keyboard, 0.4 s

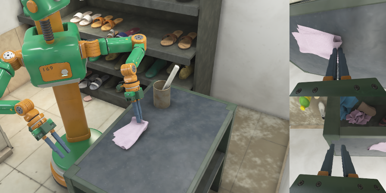R -342 821 712, 61 68 -40, 59 -5 81, 18. L -58 851 918, 17 89 -42, 56 27 78, 3. Camera 877, -3 62 79, 100 4 0

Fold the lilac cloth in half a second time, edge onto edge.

L> z12
